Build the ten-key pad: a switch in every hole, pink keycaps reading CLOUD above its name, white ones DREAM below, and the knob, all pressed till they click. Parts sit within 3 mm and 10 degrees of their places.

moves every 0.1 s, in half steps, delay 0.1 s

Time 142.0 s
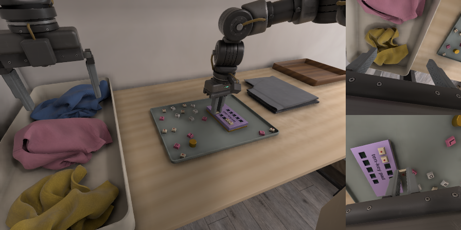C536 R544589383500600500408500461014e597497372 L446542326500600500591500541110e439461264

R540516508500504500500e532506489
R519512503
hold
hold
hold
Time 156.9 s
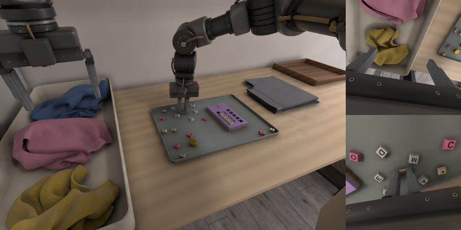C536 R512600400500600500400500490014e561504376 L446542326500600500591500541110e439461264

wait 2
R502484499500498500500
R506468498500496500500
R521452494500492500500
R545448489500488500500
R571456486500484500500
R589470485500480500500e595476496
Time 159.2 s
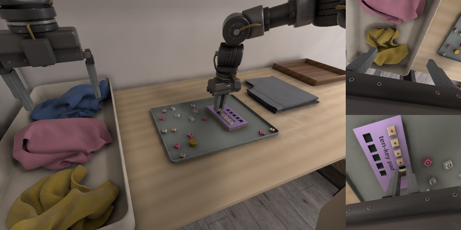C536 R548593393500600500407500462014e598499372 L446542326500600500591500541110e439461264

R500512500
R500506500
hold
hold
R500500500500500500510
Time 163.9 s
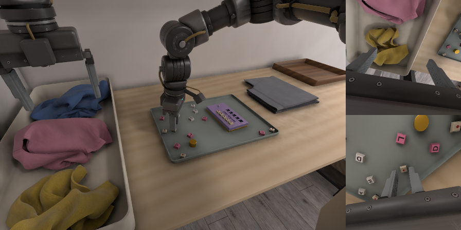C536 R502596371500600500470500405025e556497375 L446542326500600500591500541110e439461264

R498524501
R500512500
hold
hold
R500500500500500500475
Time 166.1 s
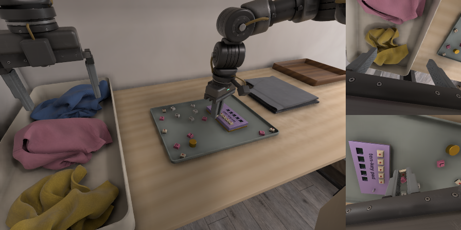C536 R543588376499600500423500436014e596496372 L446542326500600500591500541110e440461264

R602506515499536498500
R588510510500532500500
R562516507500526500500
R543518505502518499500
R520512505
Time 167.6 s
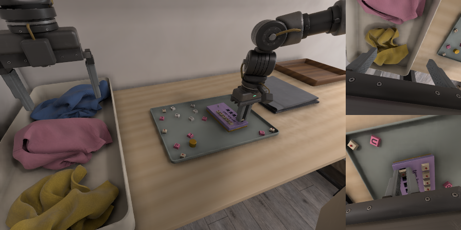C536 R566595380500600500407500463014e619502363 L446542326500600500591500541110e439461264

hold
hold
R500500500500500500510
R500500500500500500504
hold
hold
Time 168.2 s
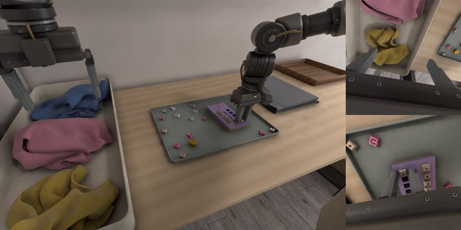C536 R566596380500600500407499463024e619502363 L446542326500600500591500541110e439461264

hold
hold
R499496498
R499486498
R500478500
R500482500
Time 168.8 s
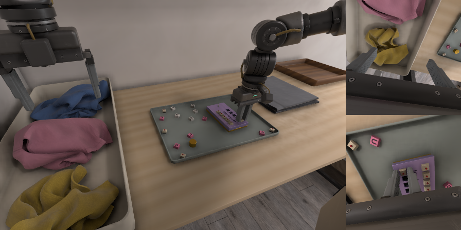C536 R566594380500600500407500462018e619502363 L446542326500600500591500541110e439461264

hold
hold
R500500500500500500490
hold
hold
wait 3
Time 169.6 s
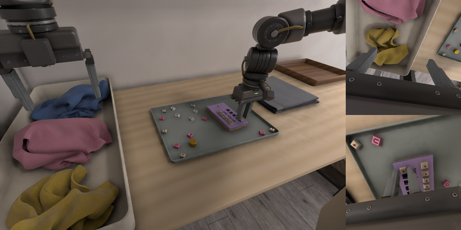C536 R566592380500600500407500463013e620502363 L446542326500600500591500541110e439461264

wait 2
R499502498
R499508498
R500516500
R500524500
R500526500
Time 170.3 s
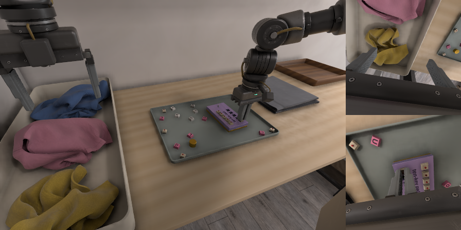C536 R566594380500600500407499463007e620502363 L446542326500600500591500541110e439461264

R500528500
hold
hold
hold
hold
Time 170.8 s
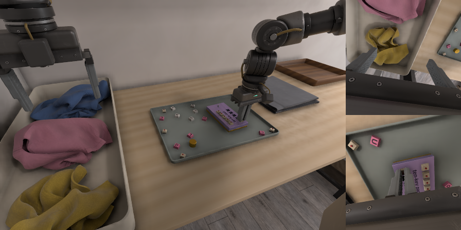C536 R566594380500600501407500463007e619502363 L446542325500600500591500540110e439461264

R500508500498500501518
R498492501
R485470504
R465452510500502500500
R434456517500506500500e440470529
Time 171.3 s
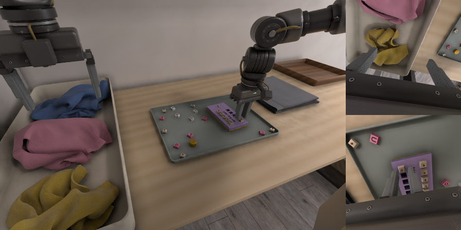C536 R564591381500600500407500463025e619502363 L446543327500600499591500541110e439461264

R411476523500508500500
R396492529500508500500
R396500529500508500500
R398500529500508500500
R398498529500508500500
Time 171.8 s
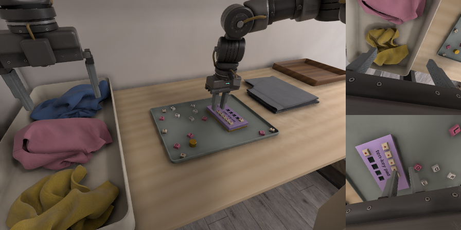C536 R542587387500600500405500469025e599496372 L446542326500600500591500541110e440461264

R398498529500508500500e391492518
R396500529500508500500e391490512
R396500529500506500500
R398502529502508501500
R398504529502508501500
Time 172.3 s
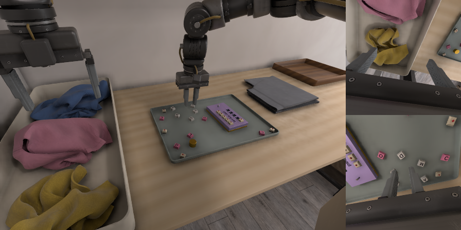C536 R516586394501600499403500475025e571494376 L446542326500600500591500541110e440461264

R402510528502508499500
R411520525500506500500
R427530521501506502500
R452536515
R476532509502504501500
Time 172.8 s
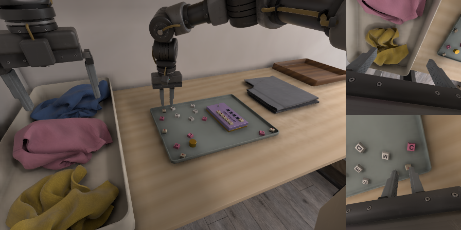C536 R494591400500600499402500482025e545499373 L446542326500600500591500541110e440461264

R492520502502502499500
hold
hold
hold
R501514502
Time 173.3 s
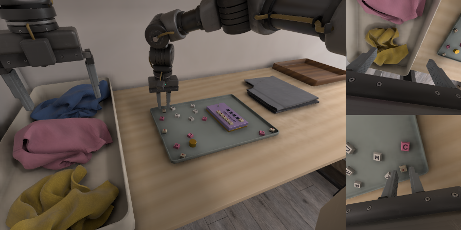C536 R492595401500600500402500483025e540503371 L446542326500600500591500541110e440461264

R501526502
R500532500
R499524498 L500500500
hold
R500502500
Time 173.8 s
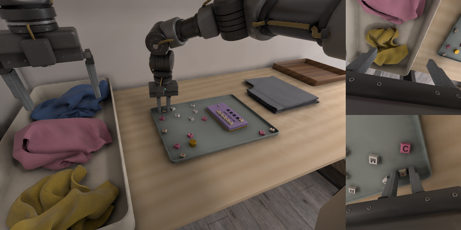C536 R492600401500600500402500482025e539506371 L446542326500600500591500541110e440461264

R500500500
R500500500500500500475
hold
R500500500
hold
hold
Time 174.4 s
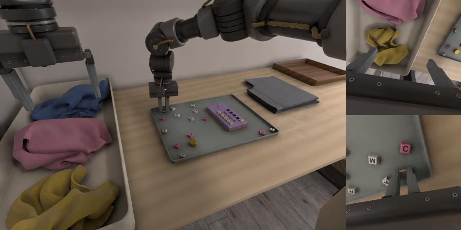C536 R492600401500600500402500483015e539507371 L446542326500600500591500541110e440461264

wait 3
R502484499
R506464498500498500500
R525446493500496500500
R550444486500494500500
R578454482500494500500
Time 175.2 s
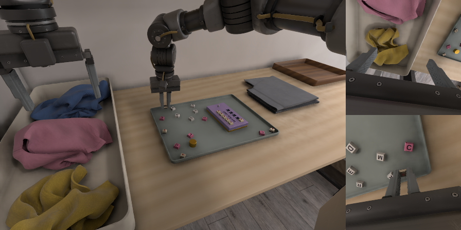C536 R495593400500600500402500481014e543503372 L446542326500600500591500541110e440461264

R598470479498492501500e613468518
R608486476498492501500
R611494473498492499500
R610498471499492498500
R609500473500490500500
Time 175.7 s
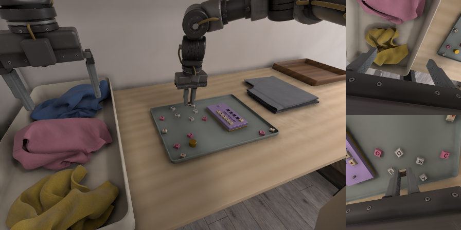C536 R520588395500600500403500474014e570496376 L446542326500600500591500541110e440461264

R609500475500490500500
R609500475498492501500e604500479
R609500473499492498500
R607502474499492498500
R599506476499492498500
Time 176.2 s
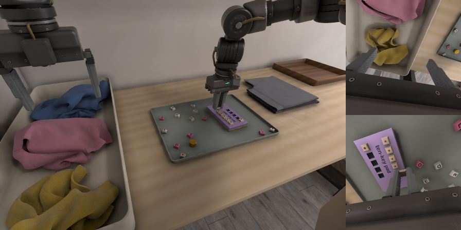C536 R547588388500600500406500467014e599497372 L446542326500600500591500541110e440461264

R584512481500494500500
R562516485500496500500
R541518491500496500500
R519512495
hold
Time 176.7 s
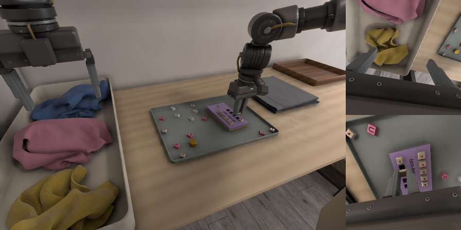C536 R564591384500600500407500462014e617501364 L446542326500600500591500541110e440461264

hold
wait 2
R500504500
R500508500
R500514500
R498516501
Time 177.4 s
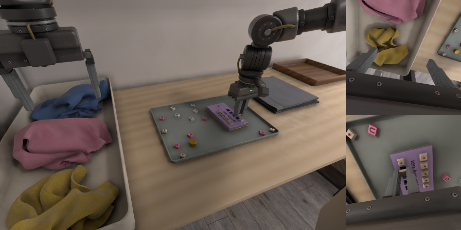C536 R565592384500600500407500462014e617502364 L446542326500600500591500541110e440461264

R500516500
R500512500
hold
hold
R499500498
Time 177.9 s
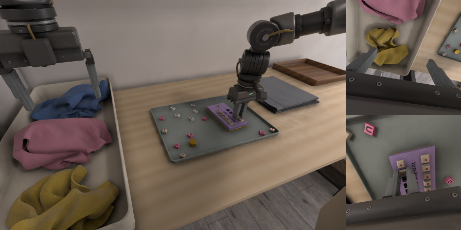C536 R564596384500600500407500462014e616503365 L446542326500600500591500541110e440461264

hold
hold
R500500500
R500500500500500500510
R500500500500500500504
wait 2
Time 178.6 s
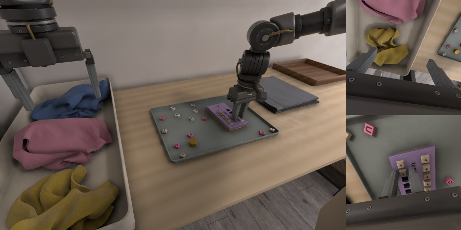C536 R564596384500600500408500462021e616503365 L446542326500600500591500541110e440461264

R500496500
R500486500
R500478500
R499482498
hold
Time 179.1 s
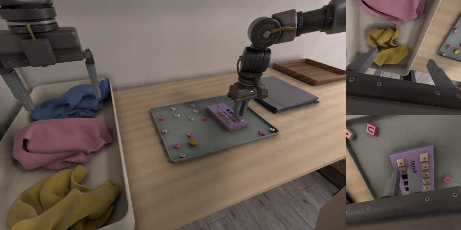C536 R564593384500600500408500462018e617502364 L446542326500600500591500541110e440461264

hold
R500500500500500500490
hold
R500500500
hold
hold
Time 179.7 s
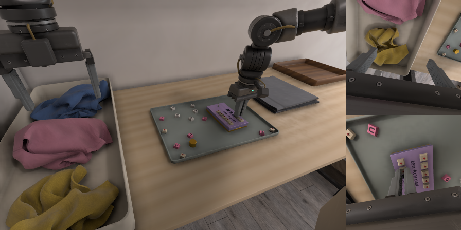C536 R565593384500600500407500462007e617502364 L446542326500600500591500541110e440461264

R500508500
R500518500
R500524500
R500526500
R500526500
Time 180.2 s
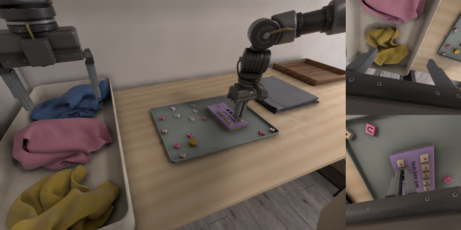C536 R565594384500600501407500462007e617502364 L446542326500600500591500541110e440461264

hold
hold
hold
hold
R500506500498500501522
R495486497498498501500
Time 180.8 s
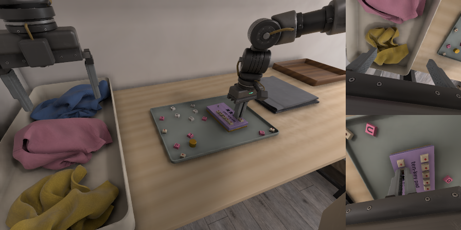C536 R565594384500600501407500462007e616503365 L446542325500600500591500541110e440461264

R467470493498482501500e474480510
R431460484500462500500
R397468475500448500500
R382484471500442500500
R376496473500440500500
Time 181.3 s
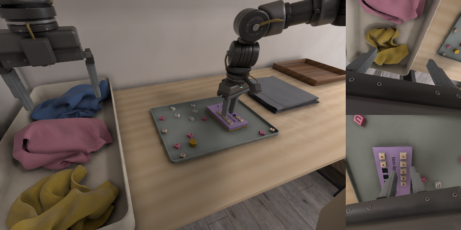C536 R550588381500600500421500439029e607498369 L446542326500600500591500541110e440461264

R376500475500438500500
R376500473500438500500e369484522
R375500471500440500500e373484515
R373500471500440500500e375488506
R378504472500440500500e377498497
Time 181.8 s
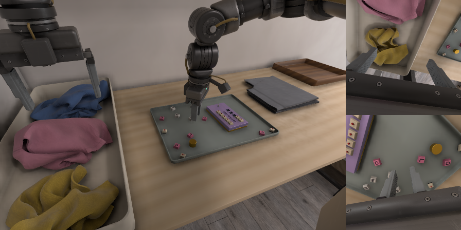C536 R518588374500600500463500407029e576494376 L446542326500600500591500541110e440461264

R391514475500446500500e390502492
R407522480501454502500e405508487
R436528487501464502500
R464530491500474500500
R484522496500486500500
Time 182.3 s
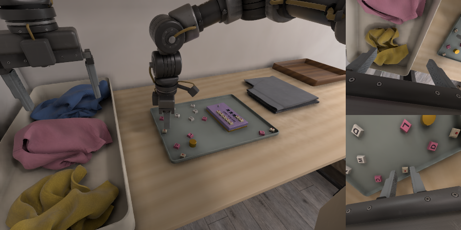C536 R495593369500600500504500400029e550495374 L446542326500600500591500541110e440461264

hold
R500500500
hold
hold
hold
hold
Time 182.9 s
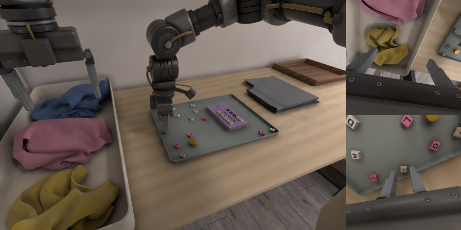C536 R494595369500600500508500400029e548497373 L446542326500600500591500541110e440461264

R502500499
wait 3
R502514499
R502528501500498500500
R502532501
R498522501
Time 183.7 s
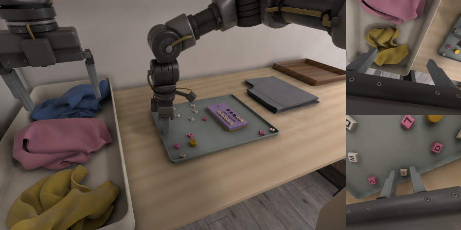C536 R495598369500600500508500400029e548499373 L446542326500600500591500541110e440461264

R499512498
hold
R500500500
R500500500500500500471
hold
hold
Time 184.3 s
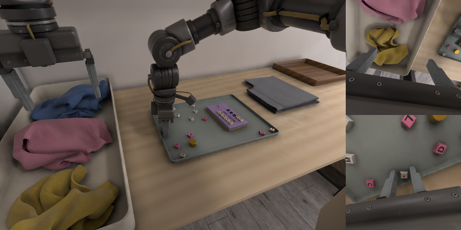C536 R495601369500600500508500400029e547501373 L446542326500600500591500541110e440461264

hold
hold
hold
hold
hold
R502480499500494500500
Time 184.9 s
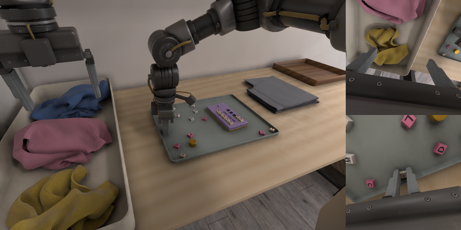C536 R495601369500600500508500400014e547501373 L446542326500600500591500541110e440461264

R507460502500484500500
R530444510500462500500
R559444517500442500500e565450509
R591456526500426500500e588456509
R609474534500416500500e606470508
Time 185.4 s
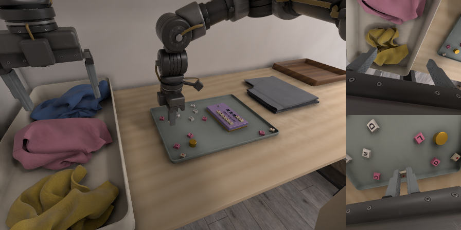C536 R502590371500600500538500407014e554494374 L446542326500600500591500541110e440461264

R619490537500412500500e615482503
R620498537500410500500e618502498
R620500535499412498500e623514492
R620500535499412498500
R620500537502410499500
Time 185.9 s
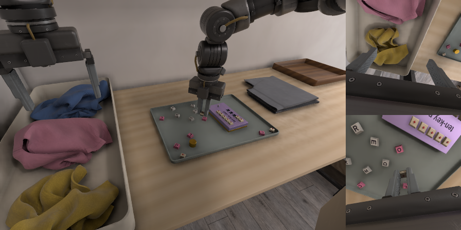C536 R532588380500600500591500458014e583491375 L446542326500600500591500541110e439461264

R618502535502412499500
R607506532502420499500
R593510528499430498500
R569516522499444498500
R544518515500460500500
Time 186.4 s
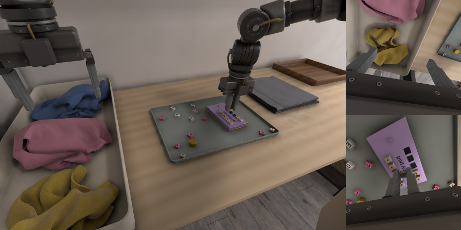C536 R559589388500600500597500525014e608495368 L446542326500600500591500541110e440461264

R521514507502478499500
hold
hold
hold
hold
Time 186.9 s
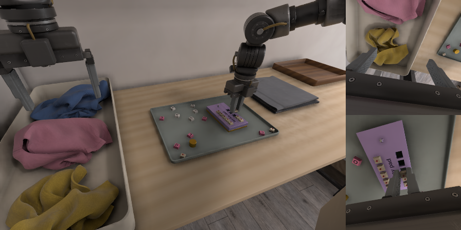C536 R562592390500600500592500538014e612497366 L446542326500600500591500541110e440461264

R499504498
R499508496
R501512496e500514500
R499514498e504516501
R500516500e504516501
R500512500
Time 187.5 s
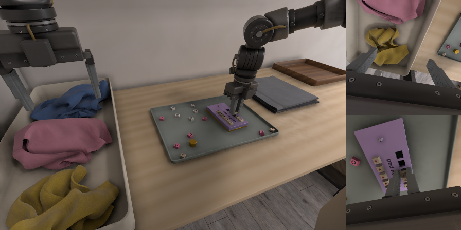C536 R562594389500600500593500538014e612499367 L446542326500600500591500541110e440461264

hold
R500500500
hold
hold
R500500500500500500510
R500500500500500500504
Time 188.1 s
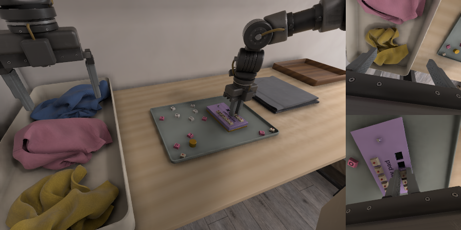C536 R563596389500600500593500538014e612500367 L446542326500600500591500541110e439461264

hold
hold
hold
hold
R500492500
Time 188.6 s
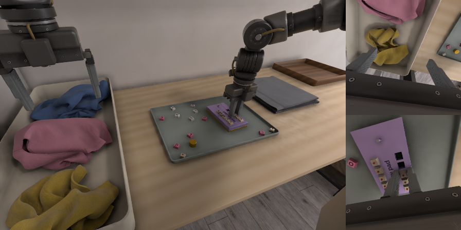C536 R563596389500600500593500538018e612500367 L446542326500600500591500541110e439461264

R500482500
R499478498500500500490
hold
hold
R500500500
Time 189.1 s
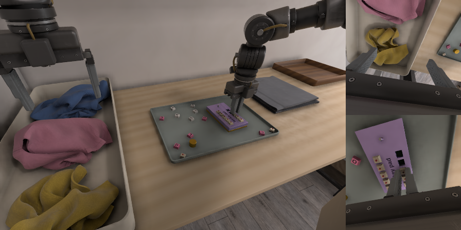C536 R563593389500600500593500538007e613499366 L446542326500600500591500541110e439461264

R500504500
R500512500
R500520500
R500526500
R500526500
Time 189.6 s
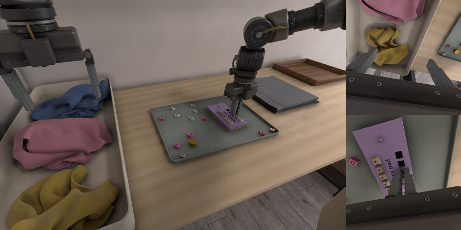C536 R563594389500600500593500538007e613500367 L446542326500600500591500541110e439461264

hold
hold
R502526499
hold
R502524499498500501517
R500510500
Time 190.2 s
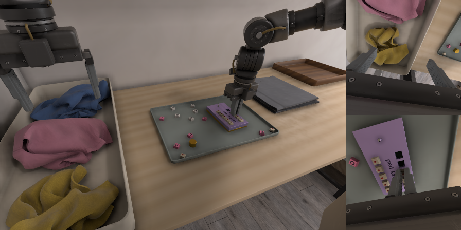C536 R563594389500600501593499538007e612500367 L446542325500600500591500541110e439461264

R503492497
R518472489498492501500
R537456477500484500500
R561464460500474500500
R582482450500468500500
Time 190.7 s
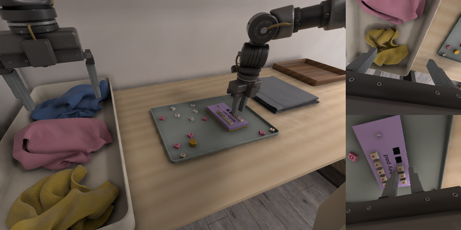C536 R566590387500600500590500543024e617500364 L446543327500600499591500541110e439461264

R589500448500464500500
R586508451500464500500
R576516454498468501500
R567522456500472500500e557516444
R549528467500476500500e539500460
